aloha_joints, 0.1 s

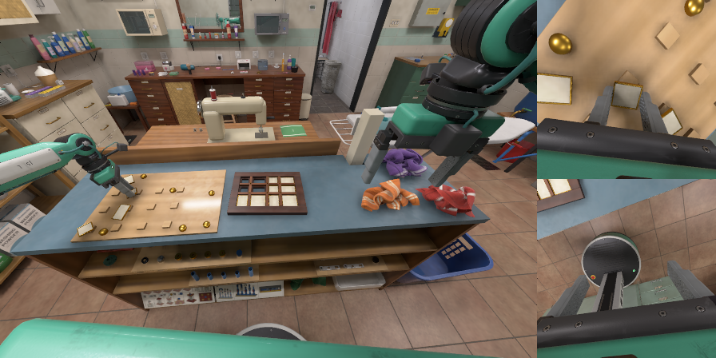R joints 120 54 -83 126 -56 104 -103, 385 -217 315, 0 0 -100, 0 -100 0, 110. L joints 96 75 -108 81 -71 76 -47, 563 561 30, 3 -27 -96, -76 -63 15, 38. Torso joints 596. Base. Camera 137 7 532, 72 5 -69, 6 -100 0
[1.683, 1.312, -1.882, 1.422, -1.235, 1.324, -0.827, 0.34, 2.093, 0.942, -1.443, 2.197, -0.985, 1.816, -1.793, 1.00, 0.596, 0.000, 0.000, 0.000]

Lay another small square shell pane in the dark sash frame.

[1.699, 1.317, -1.871, 1.428, -1.239, 1.349, -0.817, 0.31, 2.093, 0.943, -1.442, 2.198, -0.985, 1.816, -1.793, 1.00, 0.596, 0.000, 0.000, 0.000]
